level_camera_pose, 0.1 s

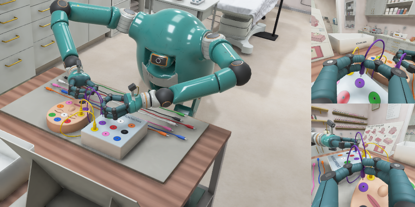R -197 788 1287, 37 6 -93, -93 -4 -38, 0, tips 0 -9 130, 12 6 130, -12 10 132. L -127 771 1181, -96 11 -24, -25 -8 96, 1, tips 0 10 129, 12 -5 130, -12 -12 130. Base. Camera 912, 5 53 85, 100 -9 0
R451697572537506407407496462000t500500500i500500500m500500500 L468693545404511476475492596001t500500500i500500500m500500500 B500500500

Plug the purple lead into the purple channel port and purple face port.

R450700572537509407407495463000t500507495i500496498m500490495 L468696545404510476475491596000t500490494i500507496m500509496
